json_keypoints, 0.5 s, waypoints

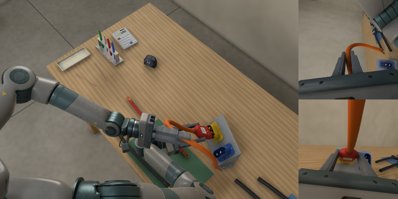R 470 -533 129, 25 -97 -5, -97 -25 2, 63. L 331 -443 383, -22 -97 -5, -29 12 -95, 18. Camera -50 -337 1288, 52 2 -86, -2 -100 -3
{"right": {"points": [440.1, -417.3, 134.9, 510.1, -523.1, 128.4, 429.5, -543.8, 130.0]}, "left": {"points": [358.5, -326.0, 388.9, 326.0, -440.6, 364.9, 337.0, -445.0, 400.6]}}

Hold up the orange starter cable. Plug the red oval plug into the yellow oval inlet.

{"right": {"points": [446.4, -421.5, 129.9, 512.0, -528.5, 129.8, 441.1, -546.9, 128.2]}, "left": {"points": [358.9, -326.5, 388.2, 329.0, -442.2, 373.6, 335.0, -444.4, 392.6]}}
